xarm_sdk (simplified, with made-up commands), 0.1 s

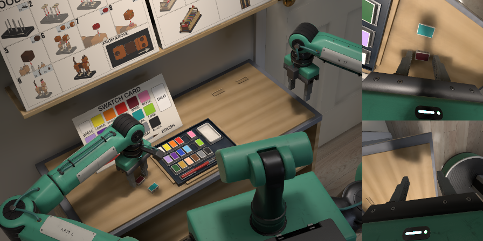R 587 -359 120, -1 0 -100, -97 -26 1, 60. L 514 208 32, 0 0 -100, -54 84 0, 44. Base. Camera -605 333 1331, 70 -17 -70, -32 -95 -8
right.set_servo_cartesian([587.1, -359.3, 120.2, 179.6, 0.3, -75.2])
right.set_gripper_position(463)
left.set_servo_cartesian([513.8, 207.6, 32.0, -180.0, -0.3, -147.3])
left.set_gripper_position(339)
base.move(0.0, 0.0, 0.0)

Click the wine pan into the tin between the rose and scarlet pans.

right.set_servo_cartesian([587.2, -359.4, 120.1, 179.6, 0.3, -75.2])
left.set_servo_cartesian([514.0, 207.5, 26.4, -180.1, -0.2, -147.1])
base.move(0.0, -0.2, 0.0)
